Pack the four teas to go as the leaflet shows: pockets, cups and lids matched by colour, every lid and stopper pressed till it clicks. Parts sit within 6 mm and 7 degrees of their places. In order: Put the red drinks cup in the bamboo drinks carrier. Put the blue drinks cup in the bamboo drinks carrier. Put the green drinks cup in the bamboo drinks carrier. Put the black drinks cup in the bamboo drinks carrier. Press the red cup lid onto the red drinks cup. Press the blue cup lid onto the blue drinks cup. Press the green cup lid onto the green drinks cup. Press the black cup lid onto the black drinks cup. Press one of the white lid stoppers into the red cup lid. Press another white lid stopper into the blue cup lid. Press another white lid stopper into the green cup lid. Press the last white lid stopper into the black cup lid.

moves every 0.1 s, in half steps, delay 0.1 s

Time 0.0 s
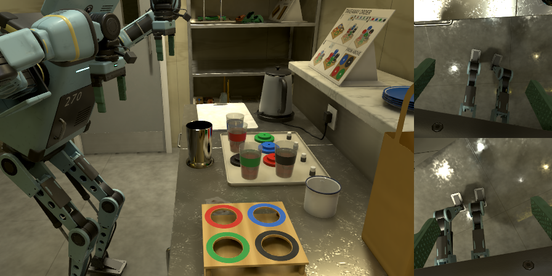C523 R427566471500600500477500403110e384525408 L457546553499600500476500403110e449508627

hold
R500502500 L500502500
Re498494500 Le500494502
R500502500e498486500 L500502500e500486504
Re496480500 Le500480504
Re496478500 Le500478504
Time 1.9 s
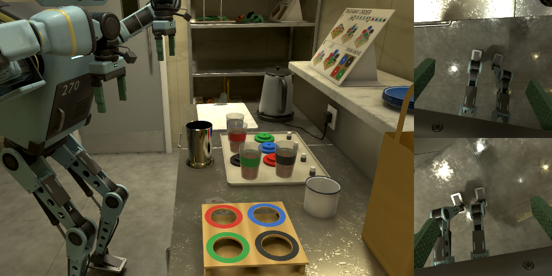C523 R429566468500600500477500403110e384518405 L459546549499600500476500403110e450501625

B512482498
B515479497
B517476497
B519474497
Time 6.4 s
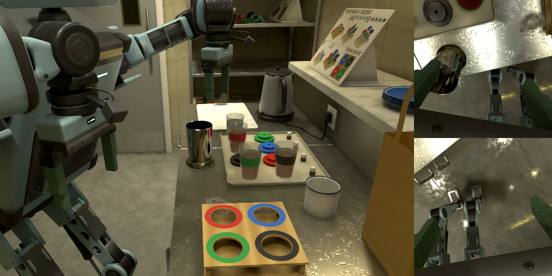C523 R449566361500600500469500405110e400521300 L504562473499600500456500410098e485518549

R500500500 L528558586500512500500
L526558586502512500500
L526560586502510500500
L528558586500510498500
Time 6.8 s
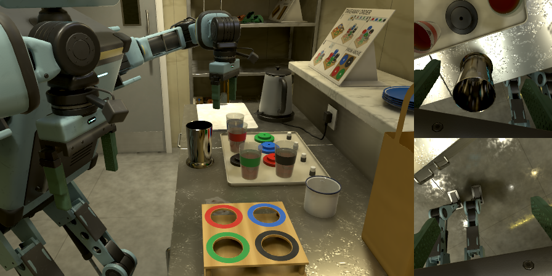C523 R449566361500600500469500405110e400521300 L510575492499600500449500414098e475529561

L527558588500510498500
L528558586500510498500
L526556582500510500500
L523550573500510500500
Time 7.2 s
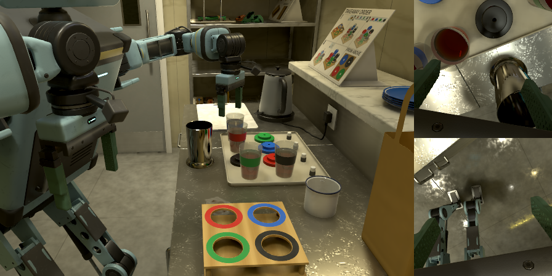C523 R449566361500600500469500405110e400521300 L515588510500600500442500418098e465535570

L517538555
L511526538502504498500
L506512519
hold
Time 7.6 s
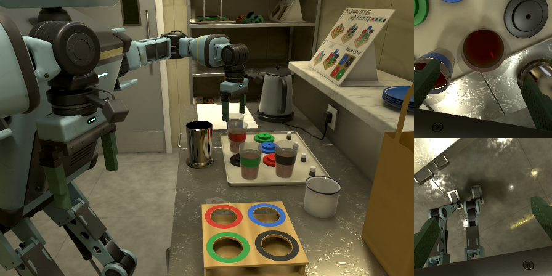C523 R449566361500600500469500405110e400521300 L519595521500600500438500421098e461537572

L500500500500500500500
hold
L502502498
L507514489
L514530482e524496487
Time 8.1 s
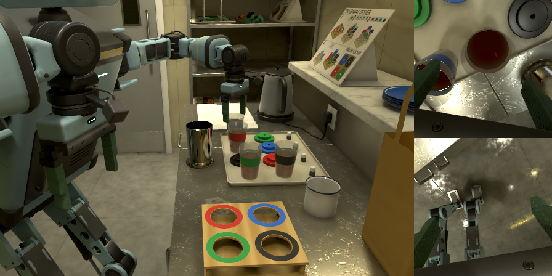C523 R449566361500600500469500405110e400521300 L519596521500600500438500421098e462537572

L514548484e522494489
L509556489e515502490
L502552496
L500540500
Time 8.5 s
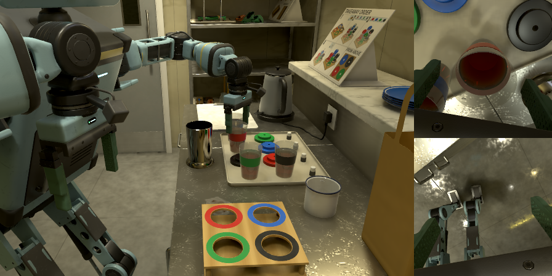C523 R449566361500600500469500405110e400521300 L521607518500600500438500421098e466538569

L500522500
hold
hold
L500500500500500500467
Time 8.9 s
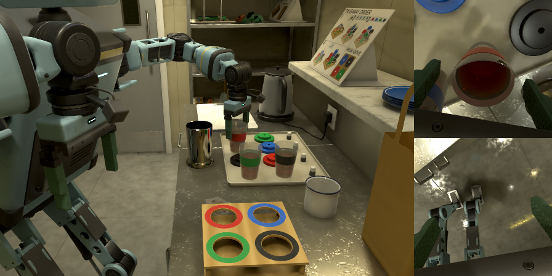C523 R449566361500600500469500405110e400520300 L521610518500600500438500421096e467538569

hold
hold
hold
hold
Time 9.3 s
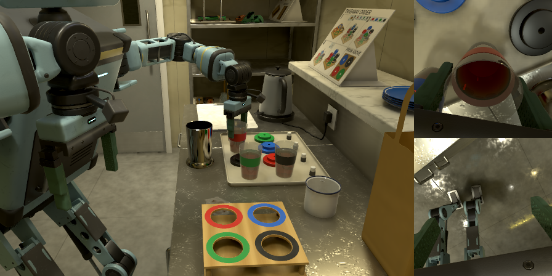C523 R449566361500600500469500405110e400521300 L521610518500600500438500421071e467538569

hold
L500500500500500500491
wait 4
L500484500
L500464500
L500438500
L498420498
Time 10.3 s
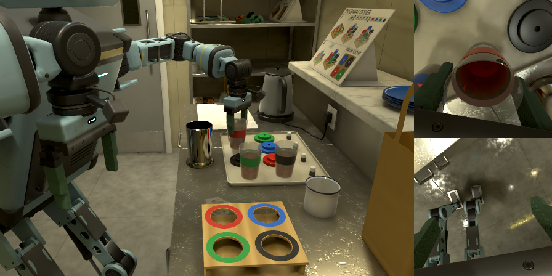C523 R449566361500600500469500405110e400521300 L521603518500600500438500421071e466537570

L496406487
L489404472
L480420447
L475440424500498500500e535474474
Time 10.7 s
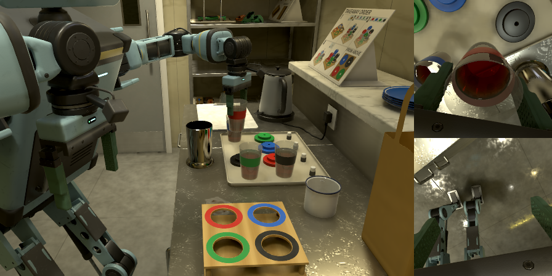C523 R449566361500600500469500405110e400520300 L518582510500600500439500421071e467534568

L469468407e545472465
L466492401500498502500e550476458
L466508399500498502500e554482452
L468510399498498500500e555484444
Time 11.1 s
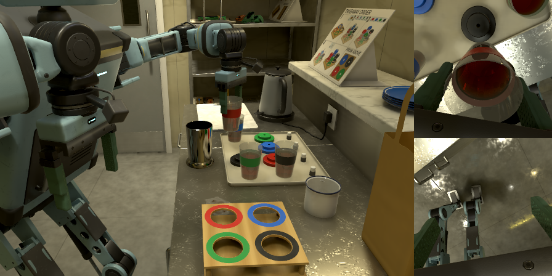C523 R449566361500600500469500405110e400520300 L512581489500600501440500420071e478528559

L472512398498498500500e556484436
L474512398e558482427
L479512397500496502500e557482418
L481512397
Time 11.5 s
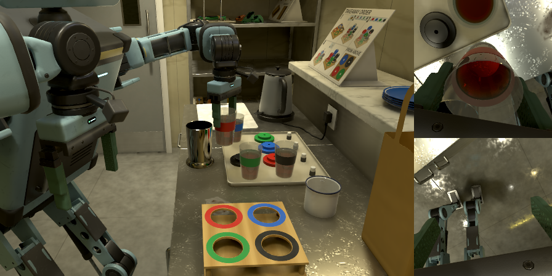C523 R449566361500600500469500405110e400521300 L507584466500600501442500419071e490525544

L485514395498498500500
L487512396498498500500
L491512396e535492400
L495512395500498500500
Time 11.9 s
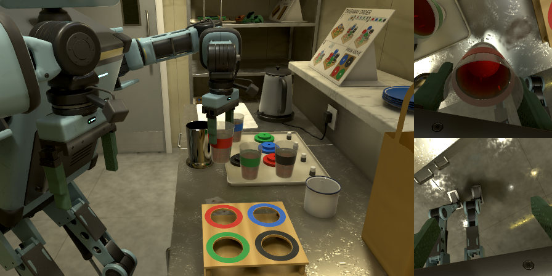C523 R449566361500600500469500405110e400521300 L504587444499600500443500418071e499524523

L497512395
L499512395498498500500
L503510396498498498500
L503512398498498498500e500506399
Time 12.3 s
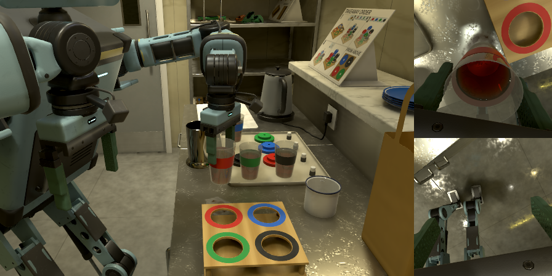C523 R449566361500600500469500405110e400520300 L504589424499600500444500417071e503525500

L503516410e495506409
L503522430500498500500
L503526458
L504524482
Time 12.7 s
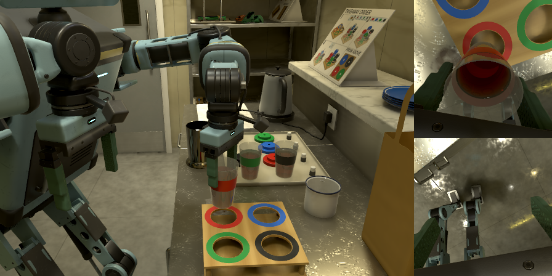C523 R449566360500600500469500405110e400521300 L504594408499600501445500416071e502528484

L502516496
hold
hold
hold
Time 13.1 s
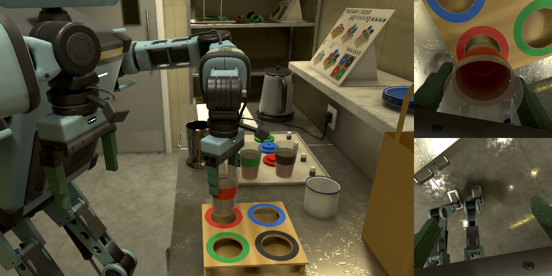C523 R449566361500600500469500405110e400520300 L505596408500600500445500416071e502529483

L500510502
L500522502
L500532500
L502536500
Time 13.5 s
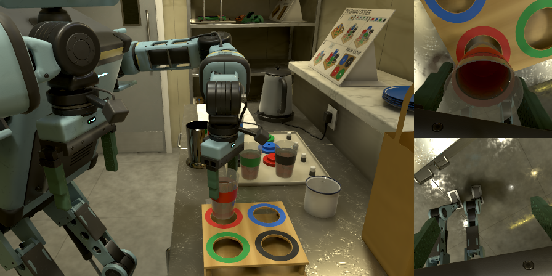C523 R449566361500600500469500405110e400521300 L505601408500600500445500416071e502532483

L500540500
L500538500
L500530500
L500520500e500506500
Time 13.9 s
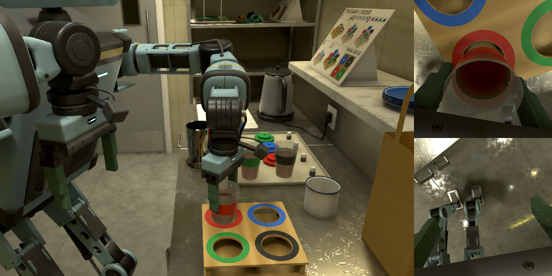C523 R449566361500600500469500405110e400521300 L505609408500600500445500416071e502537482

L500510500e500500500
L500502500500500500515e500496500
hold
hold
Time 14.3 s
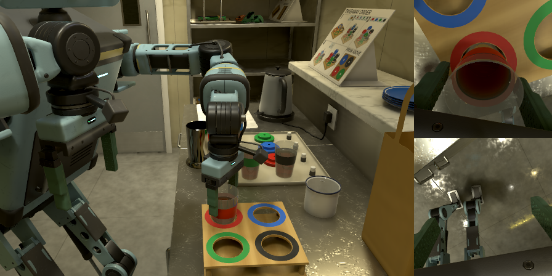C523 R449566361500600500469500405110e400521300 L505610408500600500445500416086e502536482

hold
hold
hold
L500480500
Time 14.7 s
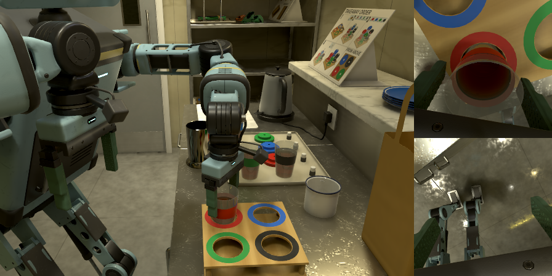C523 R449566361500600500469500405110e400521300 L505610408500600500445500416086e502536482

L500456500
L499428506
L500414518500500500512
L506428551500496500500e503456555
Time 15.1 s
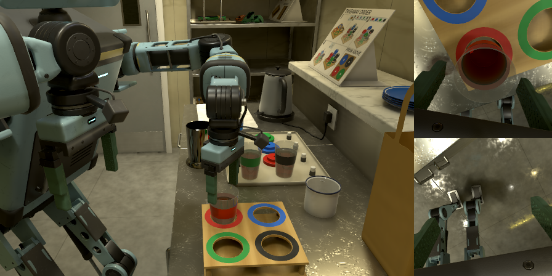C523 R449566360500600500469500405110e400521300 L505596409500600500445500416090e502530485

L509460586500490500500e504466583
L511484606500488500500
L510498610500490500500
L508506612502490502500
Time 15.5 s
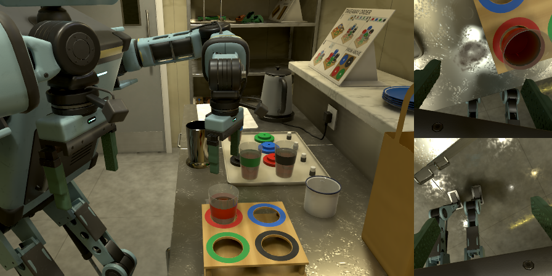C523 R449566361500600500469500405110e400520300 L507591433500600499452500412098e503525506

L510504610502490500500
L510506610500490500500e475500606
L510506610500490500500
L510504610500490502500
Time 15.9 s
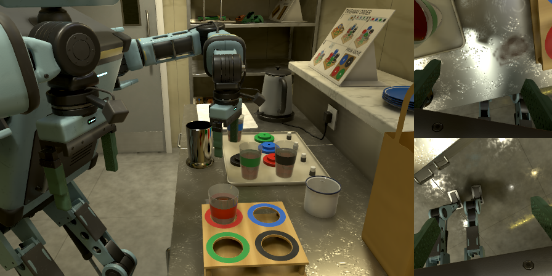C523 R449566361500600500469500405110e400521300 L509592454500600499458500409098e497526530

L512502610502490500500
L510504610502490500500
L510504610500490500500e441510589
L510504610500490500500
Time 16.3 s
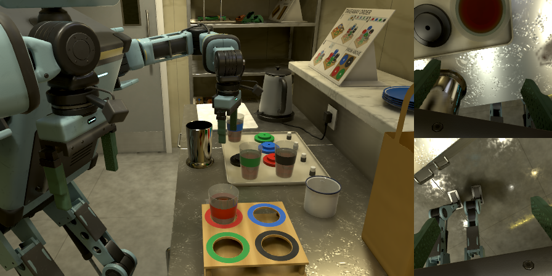C523 R449566361500600500469500405110e400521300 L511593481500600499466499406098e486529550

L512504610502490500500
L512506612502488500500
L512506610500488500500
L510504610500490500500
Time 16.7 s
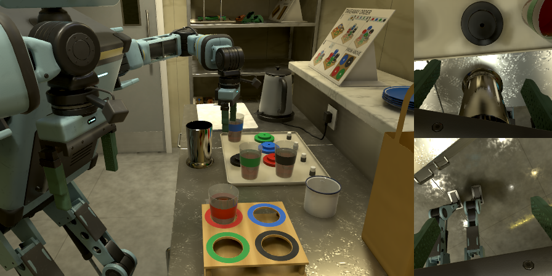C523 R449566361500600500469500405110e400521300 L513594502500600499473499404098e471534566

L510504612502490500500
L510504610502490500500
L513504608502490500500
L511504604500490500500
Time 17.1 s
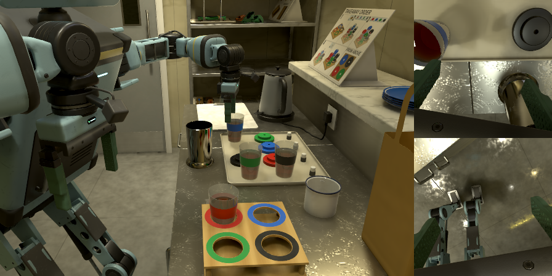C523 R449566361500600500469500405110e400521300 L515594526500600500480500402098e456538575

L510504596500490498500
L507504575
L504502549502496500500
L503500525
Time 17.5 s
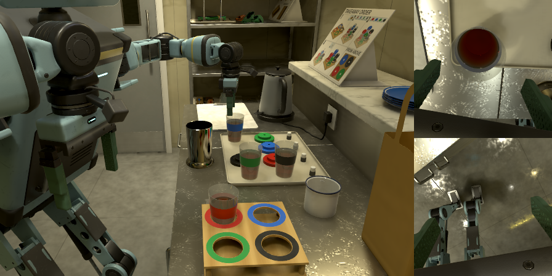C523 R449566361500600500469500405110e400521300 L517595542500600500485500401098e449539578

hold
hold
hold
hold
L511516495
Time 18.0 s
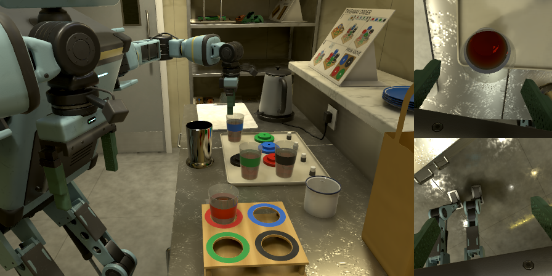C523 R449566361500600500469500405110e400521300 L517595543500600500486500401098e449539578

L519534492
L519550494
L510556497
L504552499
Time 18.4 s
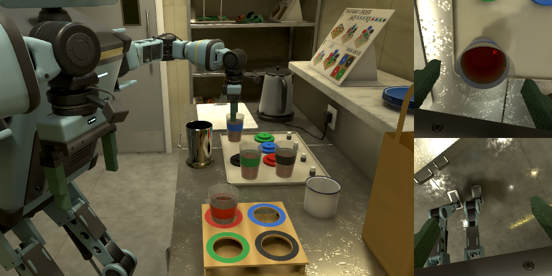C523 R449566361500600500469500405110e400521300 L520606542500600500486500401098e453540576

L500540500
L500520500
hold
L500500500
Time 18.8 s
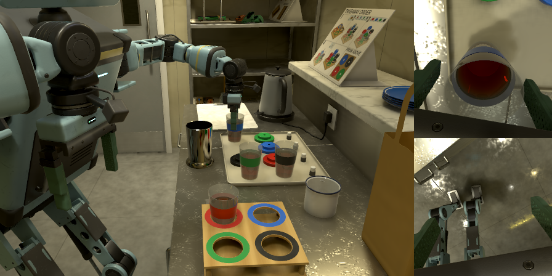C523 R449566361500600500469500405110e400521300 L520610542500600500486500401098e453540576

L500500500500500500467
hold
hold
hold
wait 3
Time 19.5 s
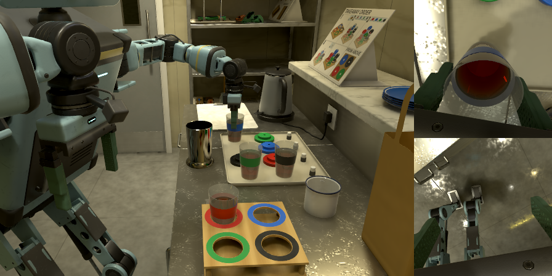C523 R449566361500600500469500405110e400521300 L520610542500600500486500401070e453540576

hold
L500500500500500500492
hold
hold
L500482500
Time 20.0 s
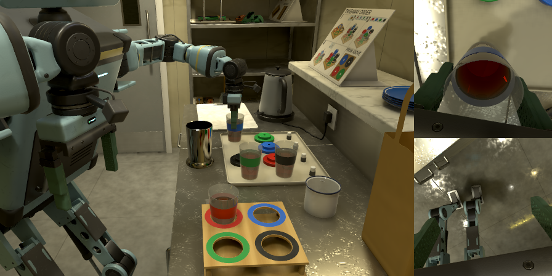C523 R449566361500600500469500405110e400521300 L520610542500600500486500401070e453540576

L500460500
L500434498
L500416496
L502402484
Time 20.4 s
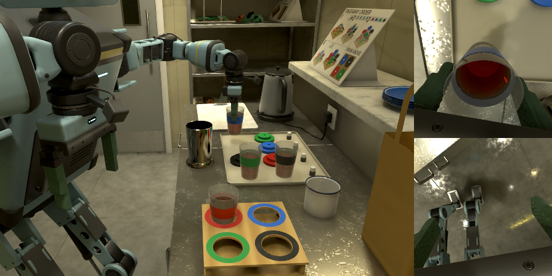C523 R449566361500600500469500405110e400521300 L520595541500600500486500401070e452539577

L502400466
L503414440500502500500
L504434416500504500500
L506460400500506500500
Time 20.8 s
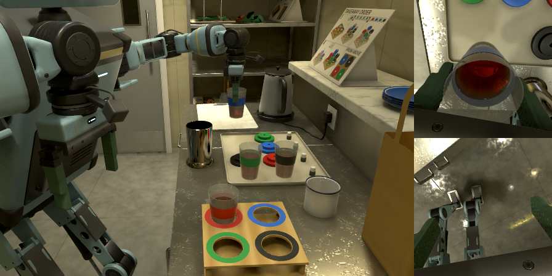C523 R449566361500600500469500405110e400521300 L521579530500600500485500401070e459536573

L509480392500508500500e565478464
L508494388500508500500e566478454
L508496388498506500500e567480448
L506500388498506502500e565484444
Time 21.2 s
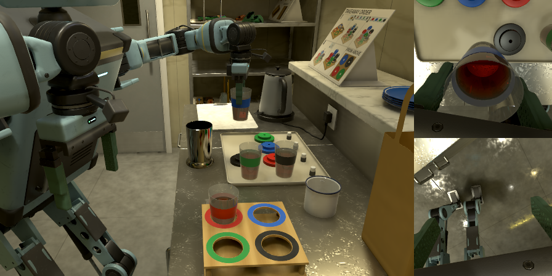C523 R449566361500600500469500405110e400520300 L523577503500600500479500402070e473532564

L508498390500506500500e564484437
L508498388500508500500e563486431
L508498388e560486425
L508498390500506500500e557486418
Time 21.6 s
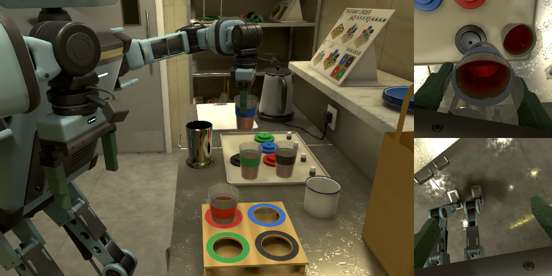C523 R449566361500600500469500405110e400521300 L525577482500600500475500403070e487529548

L508496390500508500500e551484414
L508498388498508500500
L508498388498506498500
L508500390500506498500
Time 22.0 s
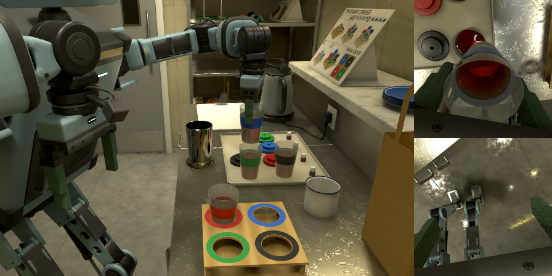C523 R449566361500600500469500405110e400520300 L527577455500600500469500405070e498526529

L508498390500506500500
L510496390500506500500e521492396
L508498390498506498500e513488397
L508500388498508498500
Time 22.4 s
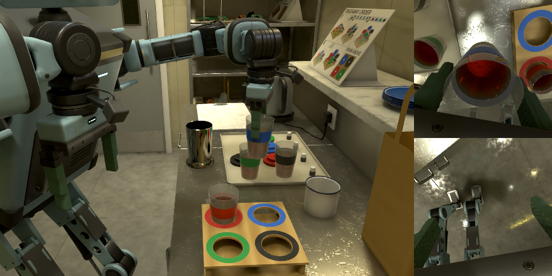C523 R449566361500600500469500405110e400520300 L529576431500600500465500406070e503525506

L509506392500508500500
L508530400500506500500
L507552412498504498500
L505568442
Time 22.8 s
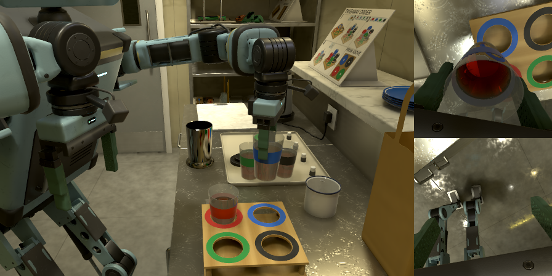C523 R449566360500600500469500405110e400520300 L530583412500600500461500408070e502529484

L503572472e498534469
L503560492e501526488
L502540500e502518496
L500518500
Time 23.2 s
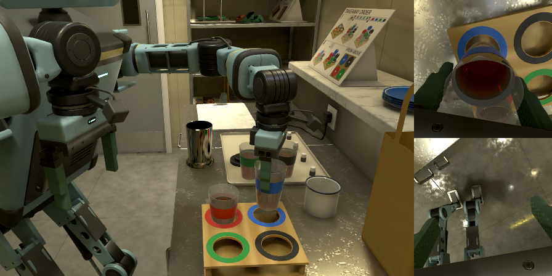C523 R449566361500600500469500405110e400521300 L531595409500600500461500408070e502535479

L500504500
hold
hold
L500510502
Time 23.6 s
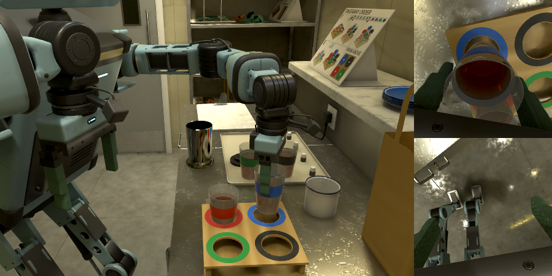C523 R449566361500600500469500405110e400521300 L531596409500600500461500408070e502535479

L498522504
L498534504
L500538502
L500540500
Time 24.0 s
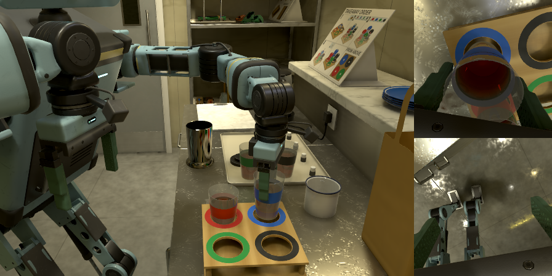C523 R449566361500600500469500405110e400521300 L531604409500600500461500408070e502539480

L500540498
L500532500
L500522500
hold
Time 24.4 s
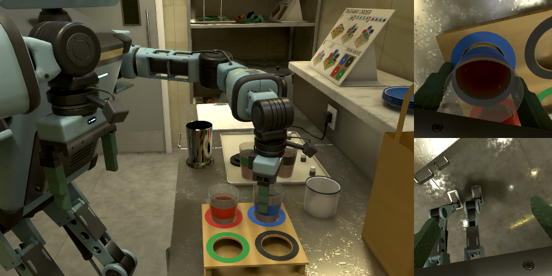C523 R449566361500600500469500405110e400521300 L531610409500600500461500408070e501543479

L500502500500500500516
hold
hold
hold
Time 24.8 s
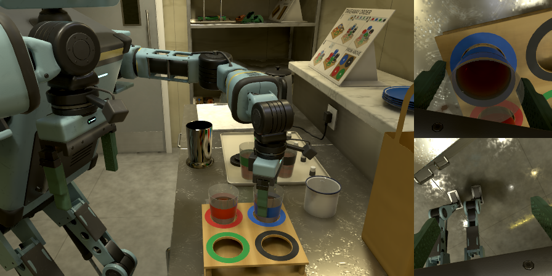C523 R449566361500600500469500405110e400521300 L531610409500600500461500408086e501543479

hold
hold
L498480500
L498454502e501470504
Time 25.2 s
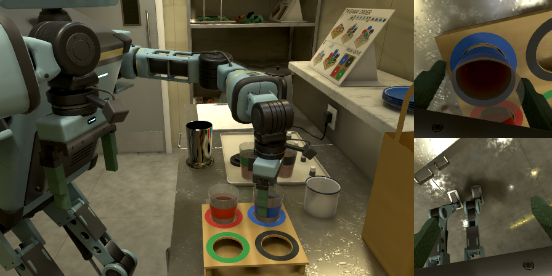C523 R449566361500600500469500405110e400521300 L530607409500600500461500408086e502543479

L499426506e503454510
L498414520500500500512
L493434554500500498500
L489460585499500496500
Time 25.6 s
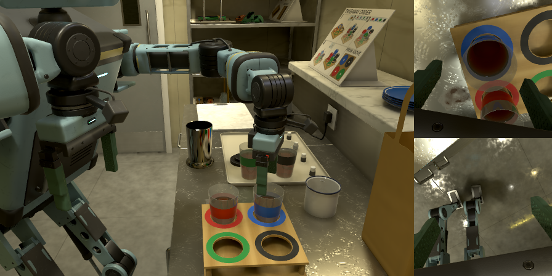C523 R449566360500600500469500405110e400521300 L529592417502600500461500408098e503534486

L489488605499500496500e505486620
L488502611497500496500e499494619
L488508611499500496500e489498620
L486510613499500496500e481504617
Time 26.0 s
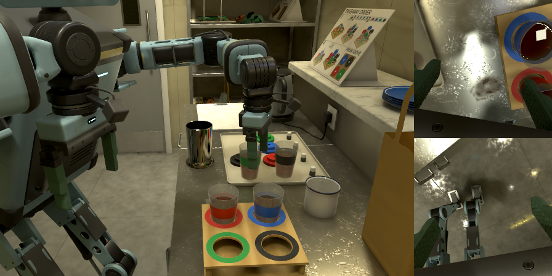C523 R449566361500600500469500405110e400521300 L527592438506600498461500408098e503532512

L486506609499500496500e472500613
L486512611499500496500
L489506605499500496500
L488508597498500498500
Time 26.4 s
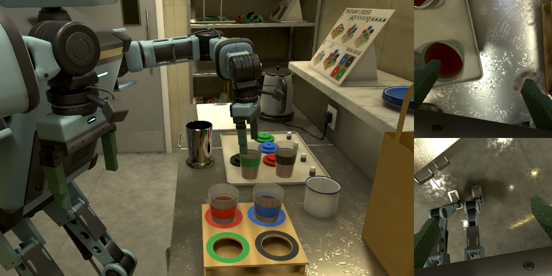C523 R449566361500600500469500405110e400520300 L524594461510599496461500408098e495533536

L491504573498500498500
L494504548500500498500
L497502524
hold
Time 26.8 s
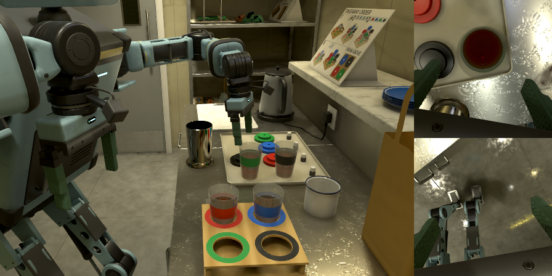C523 R449566361500600500469500405110e400520300 L523594473511599495461500408098e489535547

hold
hold
L511508495
L519520492
L523534491
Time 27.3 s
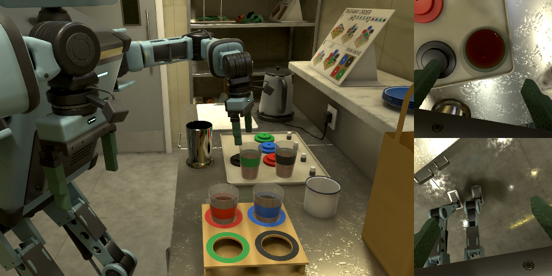C523 R449566361500600500469500405110e400520300 L524595472511599495461500408098e490535545

L523544491e510510487
L515550494
L506548497
L500540500
